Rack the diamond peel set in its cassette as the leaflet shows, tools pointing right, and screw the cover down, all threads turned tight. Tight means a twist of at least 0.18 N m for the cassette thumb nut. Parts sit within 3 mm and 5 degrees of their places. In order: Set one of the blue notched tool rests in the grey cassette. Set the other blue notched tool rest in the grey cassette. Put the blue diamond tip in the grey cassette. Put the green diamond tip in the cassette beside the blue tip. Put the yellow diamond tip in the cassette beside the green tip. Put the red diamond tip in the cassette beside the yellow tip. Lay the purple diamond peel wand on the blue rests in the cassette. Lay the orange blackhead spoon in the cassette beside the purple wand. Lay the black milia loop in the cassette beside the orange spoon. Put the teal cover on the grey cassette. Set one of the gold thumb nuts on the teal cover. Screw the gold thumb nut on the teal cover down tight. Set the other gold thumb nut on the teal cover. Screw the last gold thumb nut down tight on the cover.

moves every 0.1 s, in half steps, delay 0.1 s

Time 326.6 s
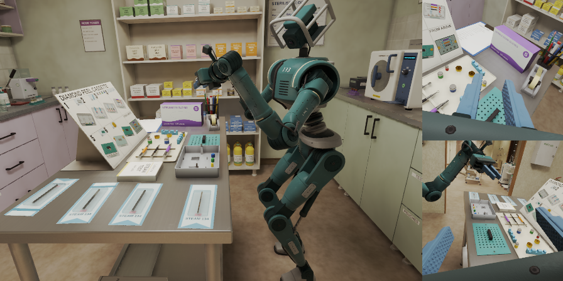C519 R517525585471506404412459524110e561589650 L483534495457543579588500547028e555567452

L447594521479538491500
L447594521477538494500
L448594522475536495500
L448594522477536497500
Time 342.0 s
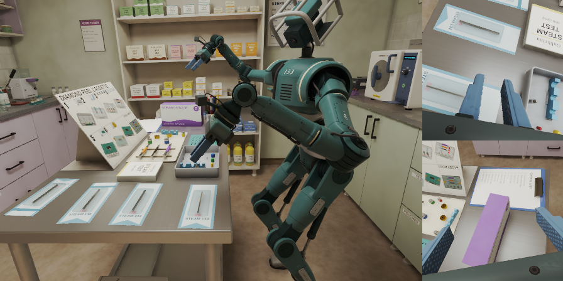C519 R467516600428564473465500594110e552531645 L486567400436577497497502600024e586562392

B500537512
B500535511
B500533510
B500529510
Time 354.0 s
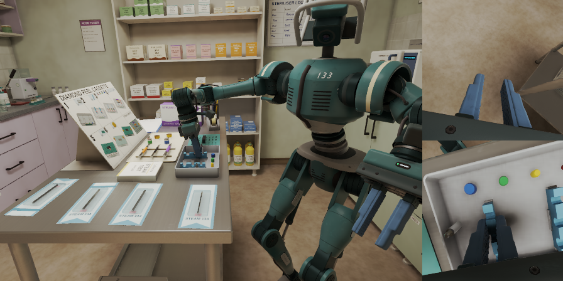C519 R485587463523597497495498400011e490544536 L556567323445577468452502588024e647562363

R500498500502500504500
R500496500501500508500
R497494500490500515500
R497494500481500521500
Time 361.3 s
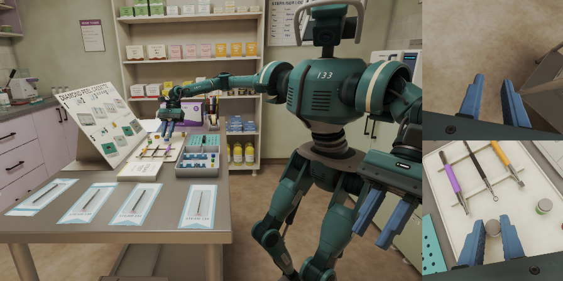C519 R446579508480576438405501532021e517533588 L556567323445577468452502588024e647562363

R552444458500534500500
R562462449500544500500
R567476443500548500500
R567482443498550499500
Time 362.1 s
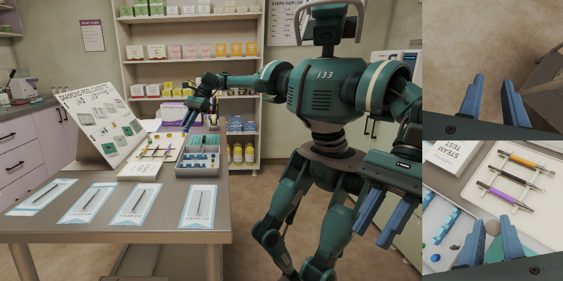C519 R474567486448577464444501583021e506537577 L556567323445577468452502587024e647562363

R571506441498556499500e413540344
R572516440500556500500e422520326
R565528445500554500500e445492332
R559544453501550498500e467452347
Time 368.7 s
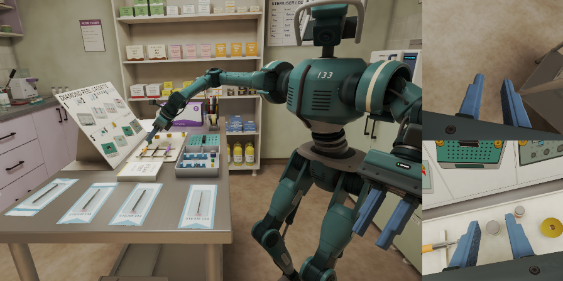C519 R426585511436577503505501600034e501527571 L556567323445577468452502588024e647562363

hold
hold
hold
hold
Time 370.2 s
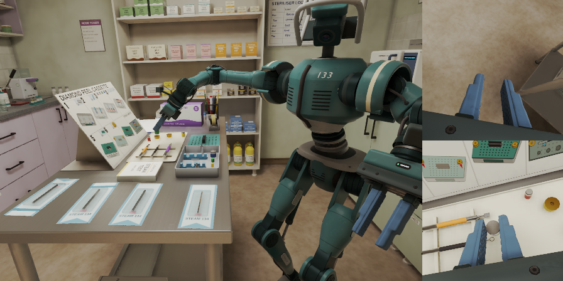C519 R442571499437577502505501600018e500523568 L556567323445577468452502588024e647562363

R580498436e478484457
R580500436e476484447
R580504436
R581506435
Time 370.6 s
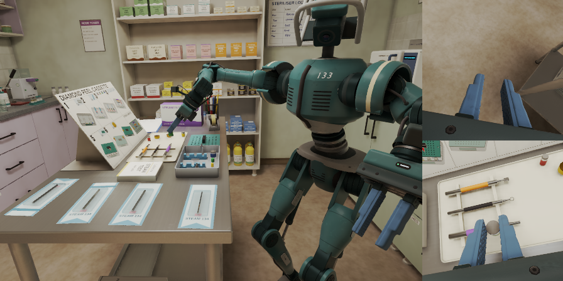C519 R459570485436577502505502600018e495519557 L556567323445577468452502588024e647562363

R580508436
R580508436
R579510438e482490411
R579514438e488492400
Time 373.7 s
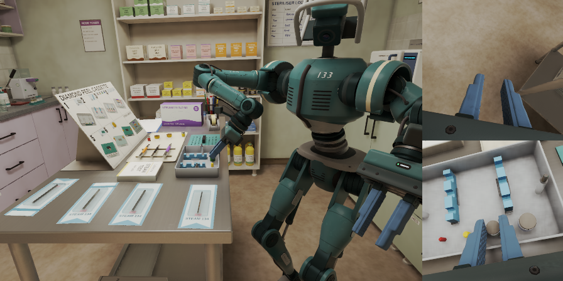C519 R496585456437578502505501600018e490521514 L556567323445577468452502588024e647562363

R500500500500500500510
R500500500500500500508
hold
hold
hold
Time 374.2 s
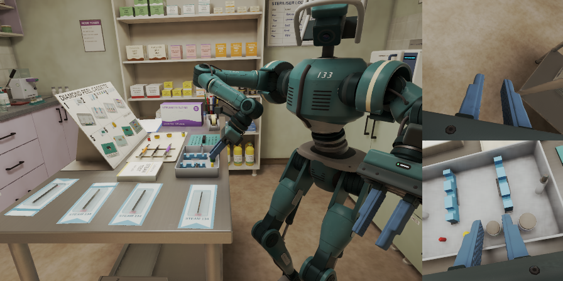C519 R496585456437578502505501600026e490521514 L556567323445577468452502588024e647562363

hold
R506480499500500500505
R509458505
R490450531500494500500
R467454560500490500500
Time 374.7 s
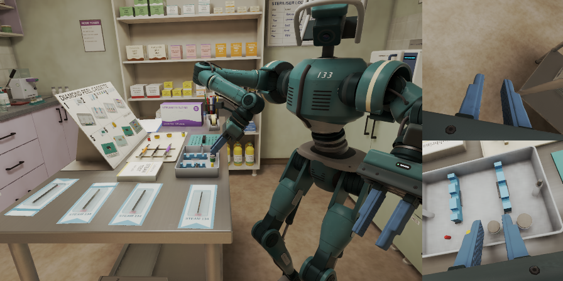C519 R496578458437577501503501600026e490517518 L556567322445577468452502588024e647562363

R450468578500486500500
R446480582501484498500e513492639
R444486586501482498500e528500649
R447488588500482500500
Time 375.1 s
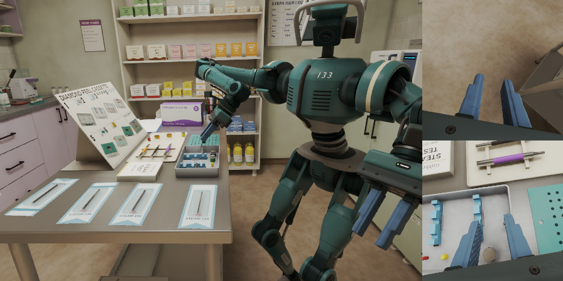C519 R485573476437578493491501600031e493515548 L556567323445577468452502588024e647562363

R453490590500482500500
R460490594500482500500
R466490599500482500500
R478492600500484500500
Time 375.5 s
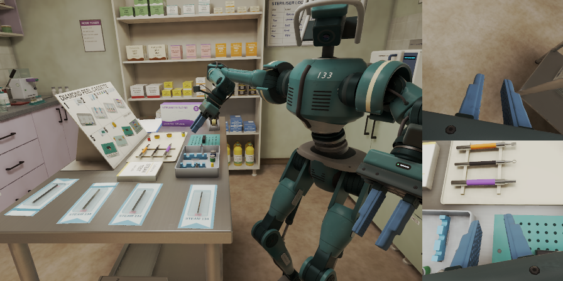C519 R476570496439577484477502597031e509524580 L556567323445577468452502588024e647562363

R486490600500484500500
R492490602500482500500
R498492604500482500500e636576567
R500498605502482501500
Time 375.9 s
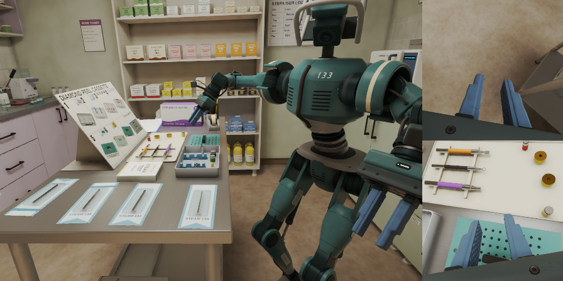C519 R474568518441577476465502594031e536539599 L556567323445577468452502588024e647562363

R496512600503482500500
R493528592501484498500e600544514
R489540561500490500500
R486544527
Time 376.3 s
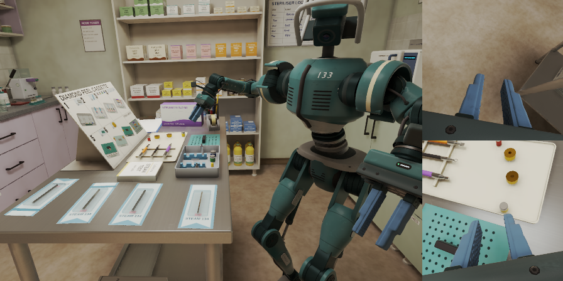C519 R472573536444577470455502589031e557548602 L556567323445577468452502588024e647562363

R490530510503498500500
R496512502
hold
hold
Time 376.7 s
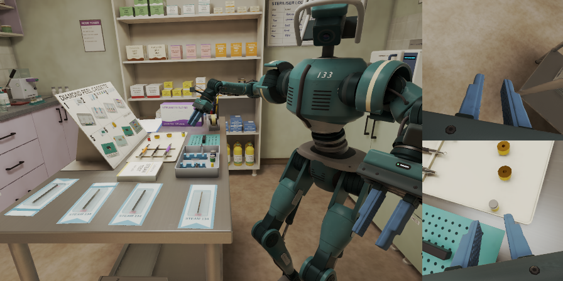C519 R471577538444577470454501589031e557548603 L556567323445577468452502588024e647562363

R490508497
R476520491
R466530488
R463534485499500502500
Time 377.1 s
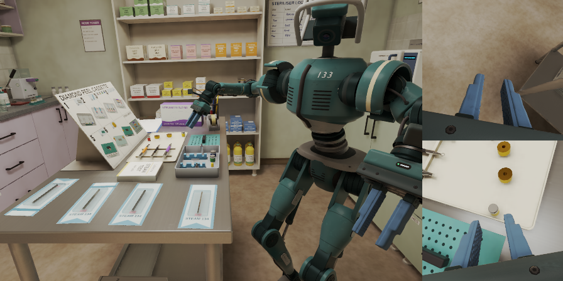C519 R467581536444577470454501589031e553546602 L556567323445577468452502588024e647562363

R466530485
R474522487
R487512494e485504496
Re497506497
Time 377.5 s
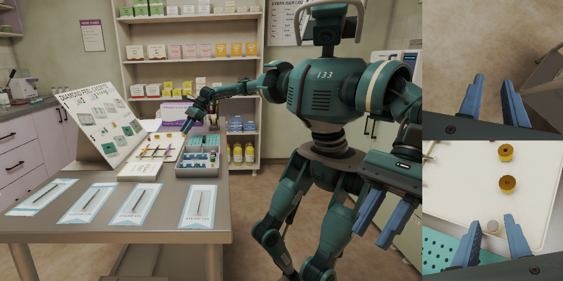C519 R461586533444577470454501589031e546544601 L556567323445577468452502588024e647562363

hold
hold
R501500498500500500469
hold
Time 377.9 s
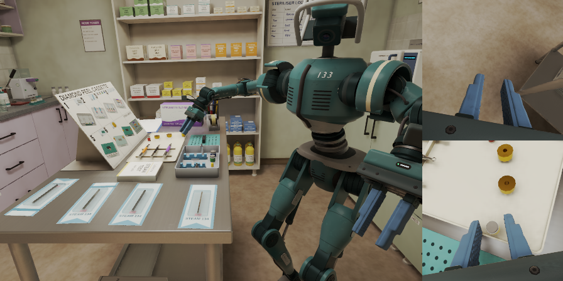C519 R461586533443577470454501589027e547545601 L556567323445577468452502588024e647562363

R500500500
hold
hold
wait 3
R501478496
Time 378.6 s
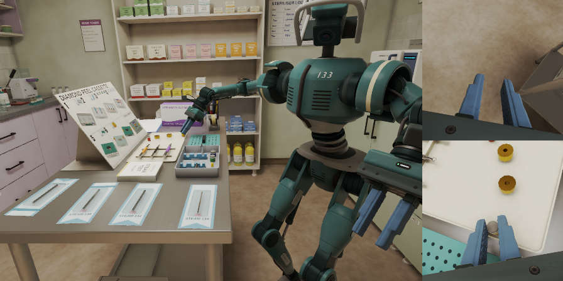C519 R461586533443577470454501589015e547545601 L556567323445577468452502588024e647562363

R504456488
R517452457500506500500
R529460423500512500500
R536468405500516500500
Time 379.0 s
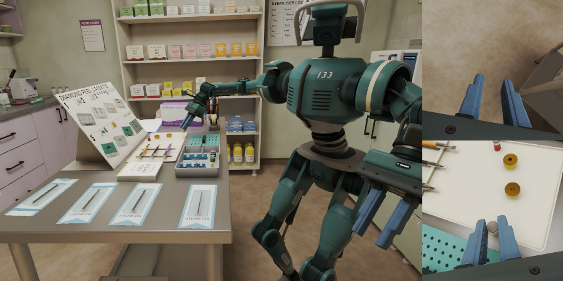C519 R464578527443577471457502590015e540541600 L556567323445577468452502588024e647562363

R538476402500518500500
R541482402500518500500
R540484403500516500500
R538486402500516500500e387420401
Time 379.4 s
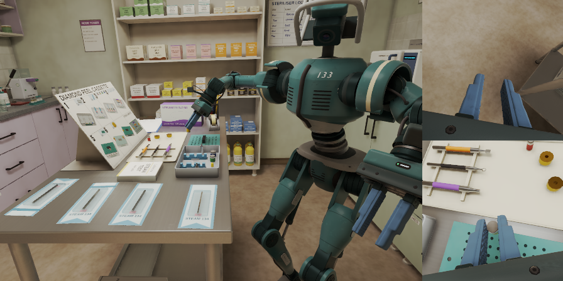C519 R472573506440577479468501595015e518529588 L556567323445577468452502587024e647562363

R539486401500518500500e392416376
R538486402500520500500e406424359
R538490399498518499500e424438349
R538492399499516502500e444450344
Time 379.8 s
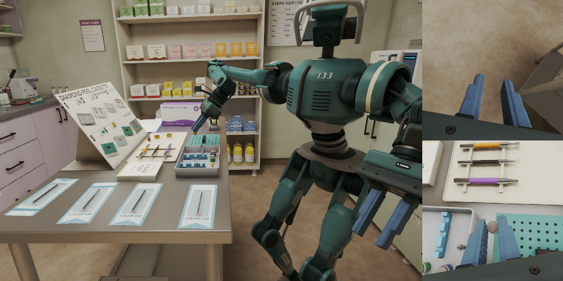C519 R480570484438577488481501598015e497513559 L556567323445577468452502587024e647562363

R539496398499516502500e462462343
R539502398500518500500e478476343
R539506401500518500500e493490350
R540520403499516502500e504506359
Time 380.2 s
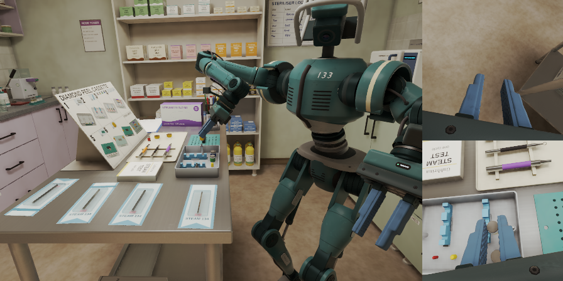C519 R489570462437577496495501600015e492507525 L556567323445577468452502587024e647562363

R536534411497514500500e512520374
R523546436498510499500
R512548466
R504532488
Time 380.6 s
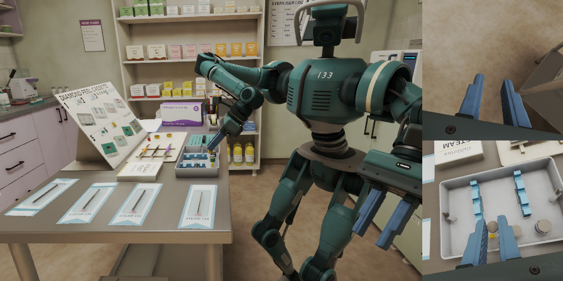C519 R496578446437577502504501600015e494512506 L556567323445577468452502587024e647562363

hold
hold
hold
R501502498
R503506500502502501500
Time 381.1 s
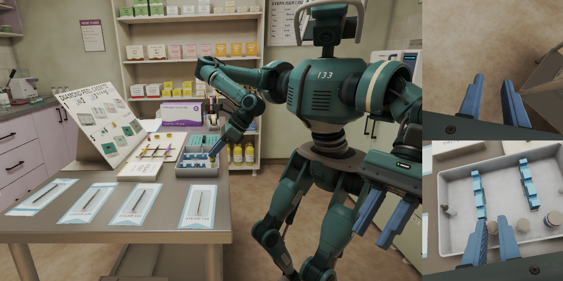C519 R496581446437578502504501600015e494513505 L556567323445577468452502588024e647562363

R503508500
R500508500500500500500
R500506500
R500506500
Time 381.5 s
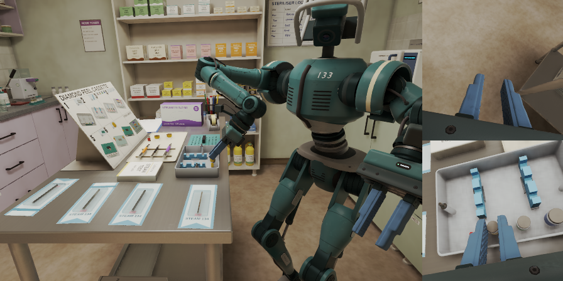C519 R496582445437577502505501600015e494514504 L556567323445577468452502588024e647562363

R500504500
hold
hold
R500502500
R500506500
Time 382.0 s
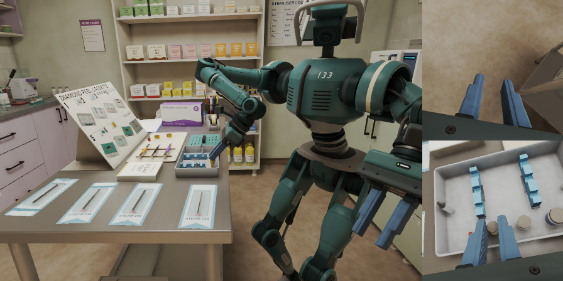C519 R496583445437577502505501600015e494515504 L556567323445577468452502588024e647562363

R500510500
R500512500
R500512500
hold
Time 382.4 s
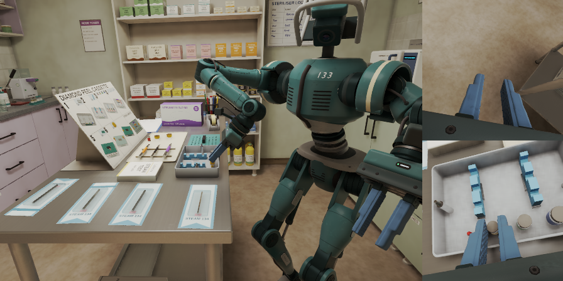C519 R496585445437577502505501600015e494516503 L556567323445577468452502588024e647562363

hold
R500500500500500500510
R500500500500500500508
hold
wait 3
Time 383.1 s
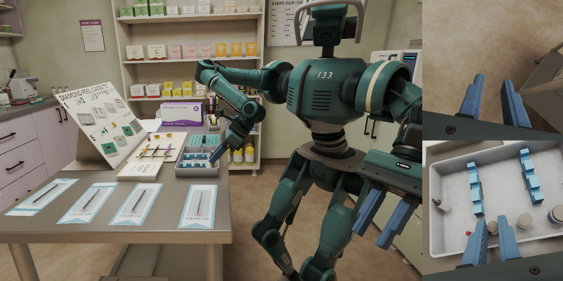C519 R496586445437577502505501600015e494516503 L556567323445577468452502588024e647562363

hold
hold
R506478499500500500504
R506458505
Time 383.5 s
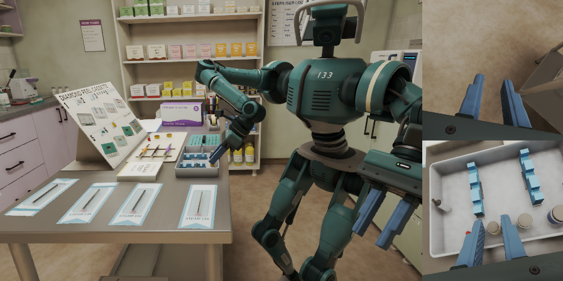C519 R496585445437577502505501600023e494515503 L556567323445577468452502588024e647562363

R485456534
R457466566e485470588
R438478583
R434488585501500498500
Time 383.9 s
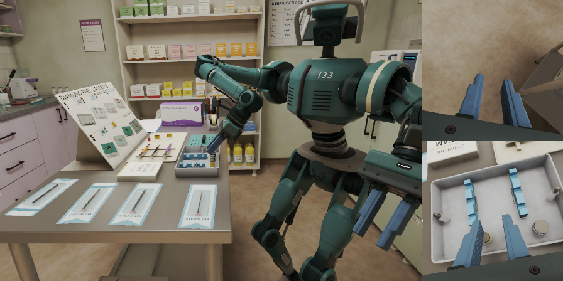C519 R491577455436577502504501600027e491510519 L556567323445577468452502588024e647562363

R434494585
R432494584
R432496584e516508611
R432498584e523512609
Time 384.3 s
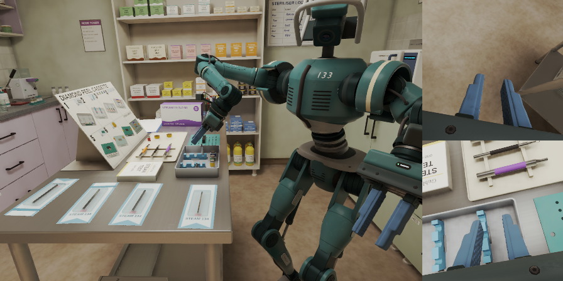C519 R476575473437578502504501600027e493512544 L556567323445577468452502588024e647562363

R434500585e529518604
R432500584500502500500
R432500584
R432500581
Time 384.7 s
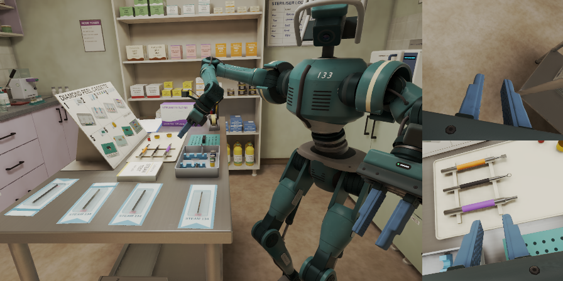C519 R461575491437578502505501600027e500517565 L556567323445577468452502588024e647562363

R430502583500500500500
R429502581
R427504580
R427506577e528514533
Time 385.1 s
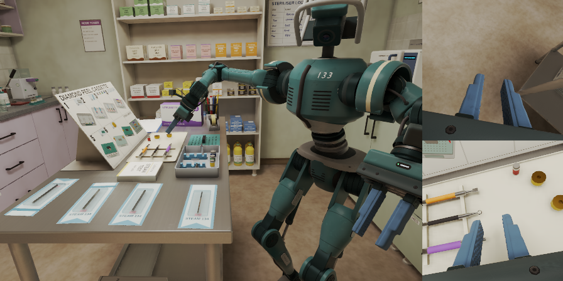C519 R446575509437577502505501600027e508523578 L556567323445577468452502588024e647562363

R438510561
R452510541500500500500
R474508520
hold
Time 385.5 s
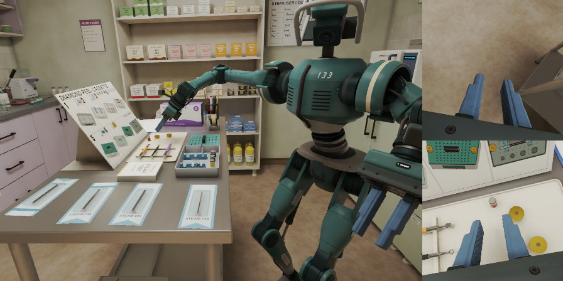C519 R434577521437578502505501600027e510524581 L556567323445577468452502588024e647562363

R500500500502500501500
hold
hold
R490510497
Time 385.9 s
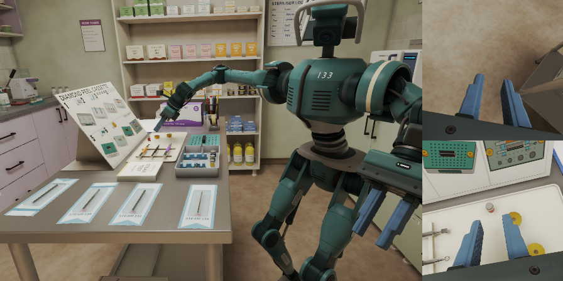C519 R433577521437577502505501600027e510524581 L556567323445577468452502588024e647562363

R477520497
R466528498498500499500
R460532499
R464526499
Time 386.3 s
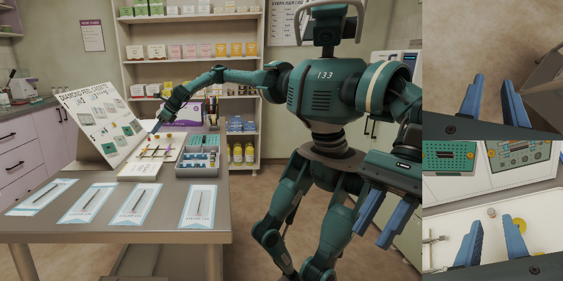C519 R428582520437578502505501600027e506524577 L556567323445577468452502588024e647562363

R474520500
R487510500
R496504502
hold
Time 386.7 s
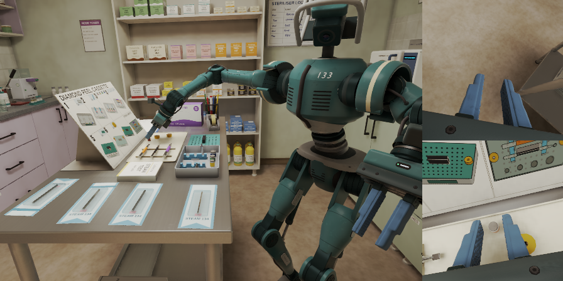C519 R423586520437578502505501600027e505524575 L556567323445577468452502588024e647562363

hold
R500500500500500500473
hold
hold
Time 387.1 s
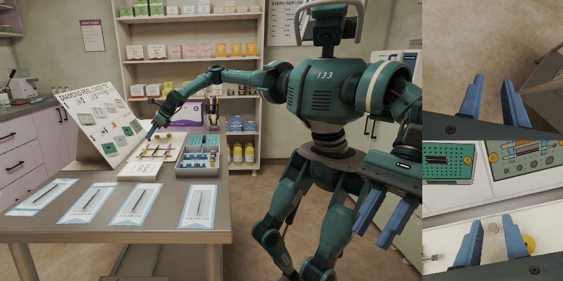C519 R423586520437578502505501600018e505524575 L556567323445577468452502588024e647562363

hold
hold
hold
R501476498
R505450494
